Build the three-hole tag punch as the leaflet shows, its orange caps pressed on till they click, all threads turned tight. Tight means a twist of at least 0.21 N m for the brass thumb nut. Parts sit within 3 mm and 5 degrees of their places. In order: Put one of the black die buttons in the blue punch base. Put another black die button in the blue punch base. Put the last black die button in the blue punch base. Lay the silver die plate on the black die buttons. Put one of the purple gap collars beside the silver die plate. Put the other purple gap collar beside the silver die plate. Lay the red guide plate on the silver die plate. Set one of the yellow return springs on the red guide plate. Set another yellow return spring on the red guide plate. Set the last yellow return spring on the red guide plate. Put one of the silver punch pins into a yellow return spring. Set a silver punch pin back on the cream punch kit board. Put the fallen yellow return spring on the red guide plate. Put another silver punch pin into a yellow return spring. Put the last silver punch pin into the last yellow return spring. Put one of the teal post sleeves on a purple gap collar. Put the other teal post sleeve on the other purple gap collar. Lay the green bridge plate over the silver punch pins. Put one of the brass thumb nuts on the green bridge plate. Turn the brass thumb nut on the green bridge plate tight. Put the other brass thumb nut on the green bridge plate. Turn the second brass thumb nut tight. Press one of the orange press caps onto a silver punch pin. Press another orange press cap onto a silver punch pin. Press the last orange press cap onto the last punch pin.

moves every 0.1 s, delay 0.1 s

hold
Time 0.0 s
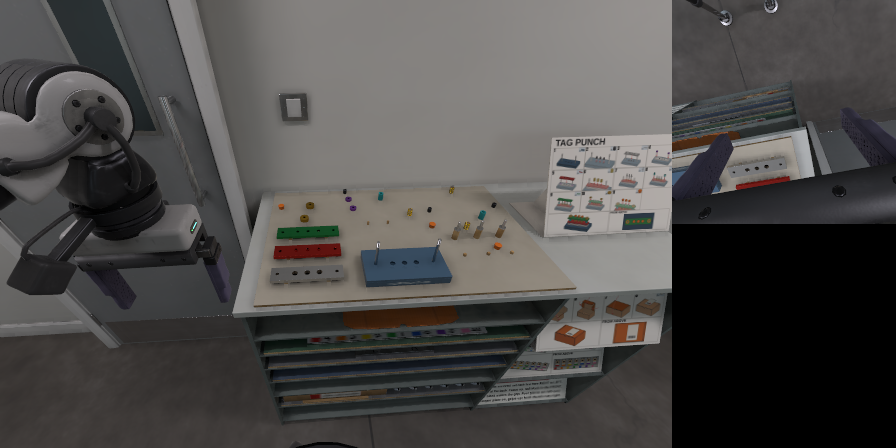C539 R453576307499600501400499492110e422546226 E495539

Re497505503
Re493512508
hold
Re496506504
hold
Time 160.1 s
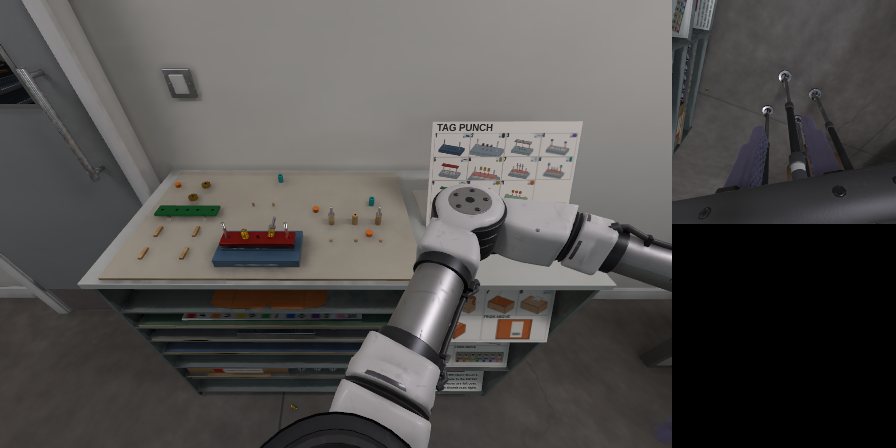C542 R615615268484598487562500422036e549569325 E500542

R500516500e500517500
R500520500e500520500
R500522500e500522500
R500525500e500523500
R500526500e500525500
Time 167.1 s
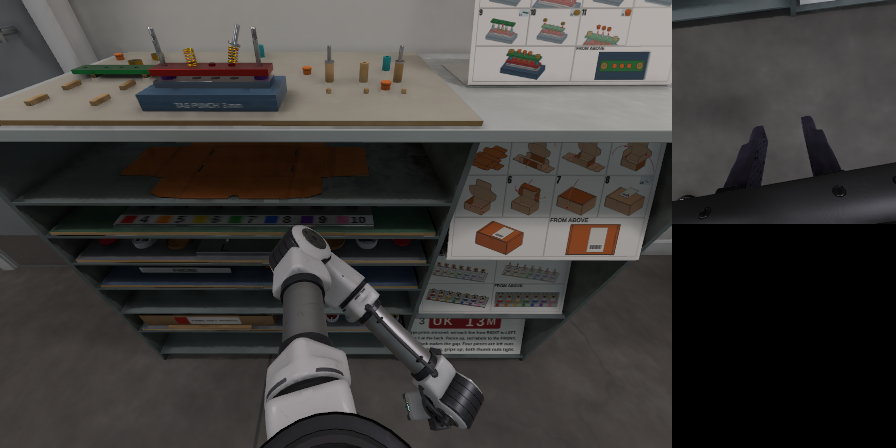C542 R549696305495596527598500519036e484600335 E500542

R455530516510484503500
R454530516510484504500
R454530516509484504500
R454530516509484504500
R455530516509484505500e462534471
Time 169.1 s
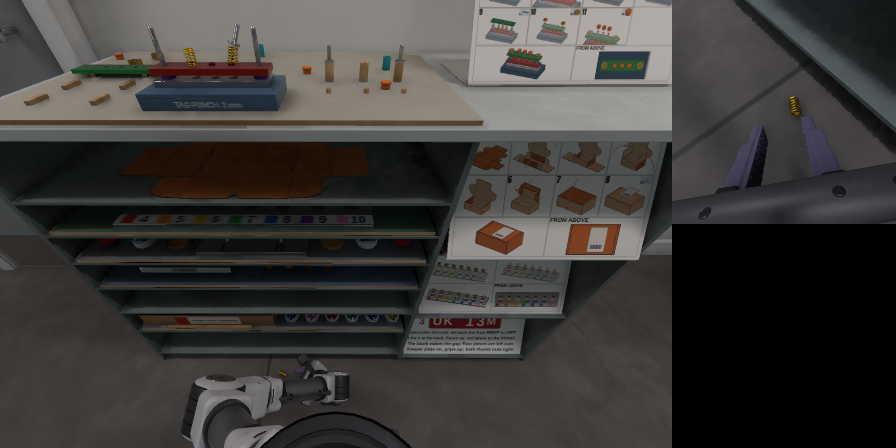C542 R462750339433567532543500590036e450644287 E500542

R495502503
R499500501500500500500
hold
hold
R498503503
R495505506e502505494
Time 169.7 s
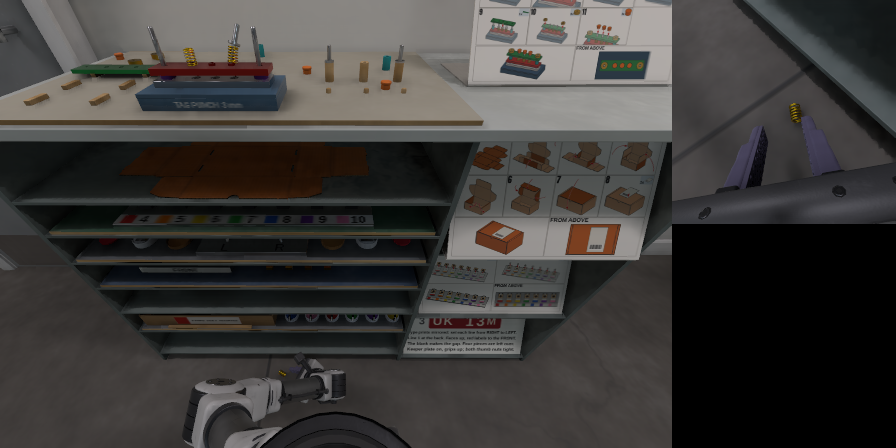C542 R461750340433567532543500590036e451644287 E500542

R492508508e503508490
R488510510500501500500e504507492
R487510512e505507494
R488510512e506509492
R490508510e505507495
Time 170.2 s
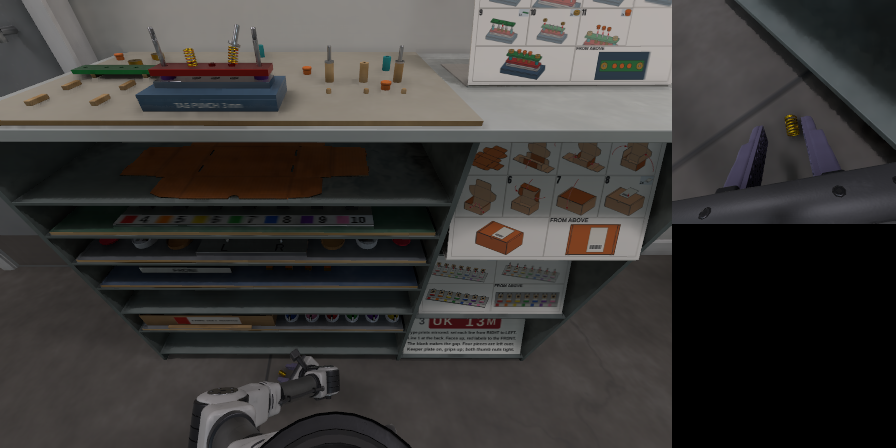C542 R456755345433567532544500590036e453649283 E500542

R493506506
R496503503501501500500
hold
hold
hold
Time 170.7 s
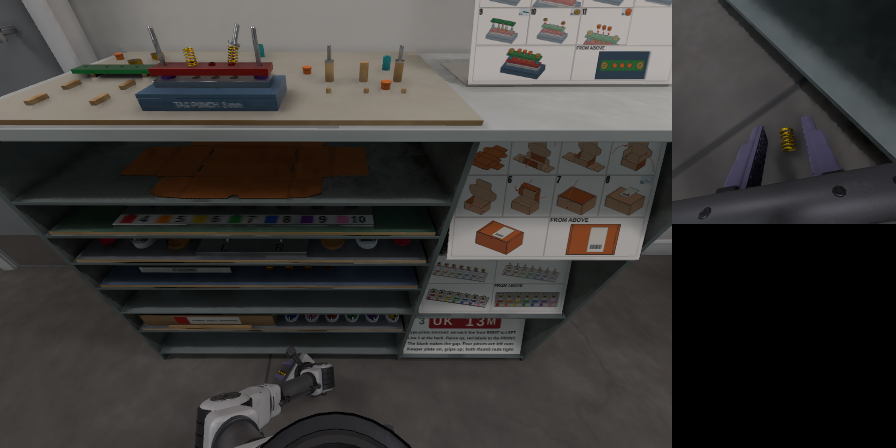C542 R453757347433567533545500590036e454650283 E500542

R501501500
R502503499e503499505
R503504498e503499506
R502504499
R501504500
R500503500
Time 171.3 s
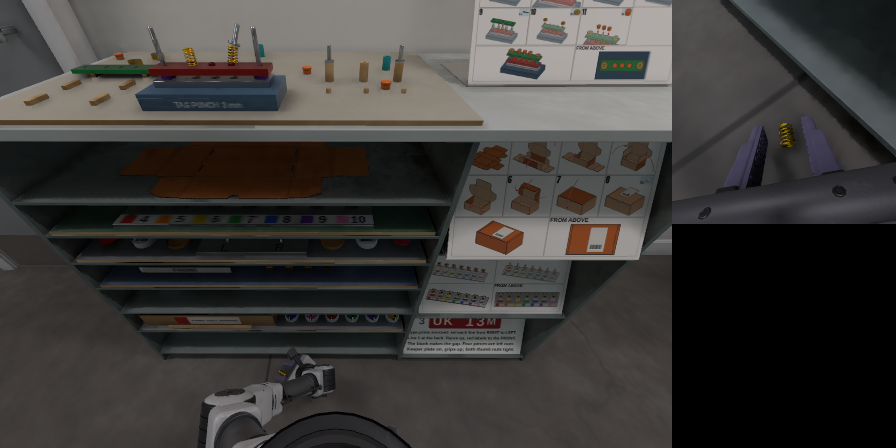C542 R454759347433567533545500590036e456650285 E500542

R500503500
R500504500e503500505
R500504500e504499507
R500503500
R500502500499500500500
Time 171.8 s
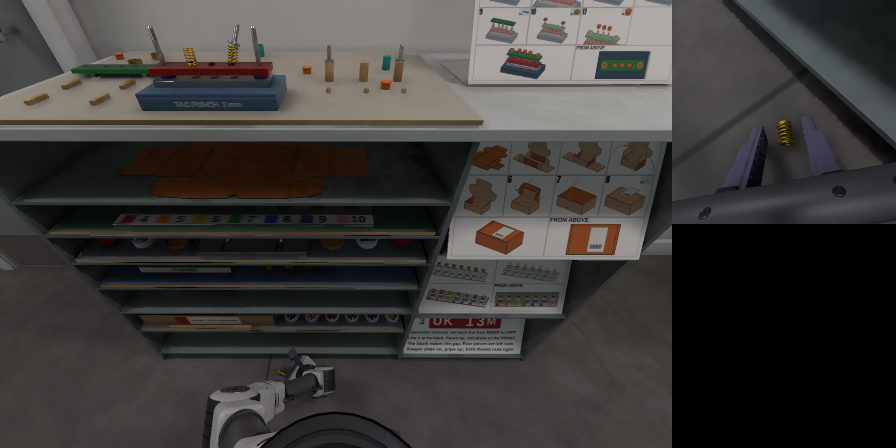C542 R454760347433567534545499590036e457650286 E500542

R500502500
R500502500
R500503499
hold
R500502500
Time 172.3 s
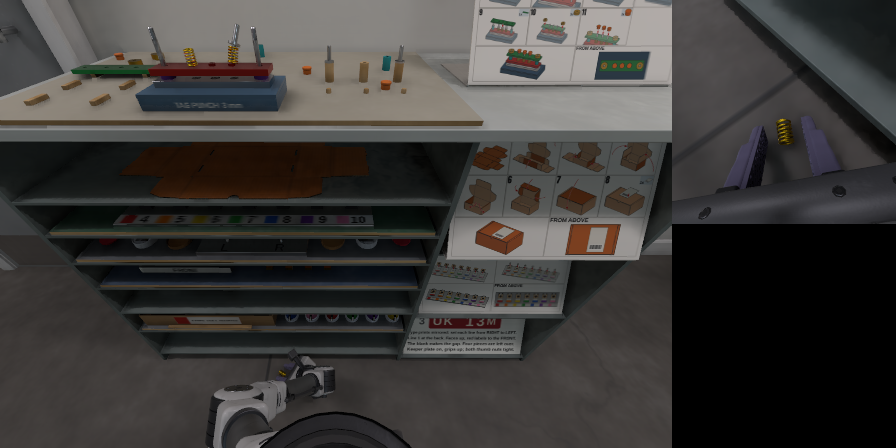C542 R454762347433567533545500590036e458650286 E500542

R500502501
R500503500
R500502500
R500502500
R500502500
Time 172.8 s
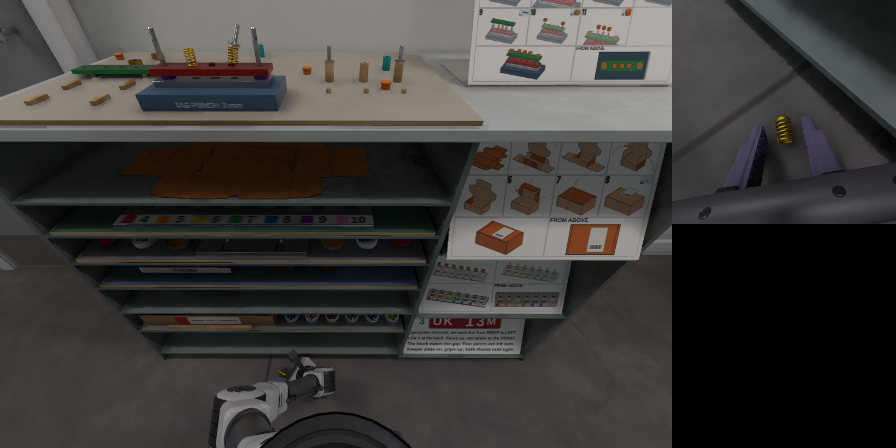C542 R454763347433567533544500590036e459651287 E500542

R500500500
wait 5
R500500500500500500464
hold
hold
hold
hold
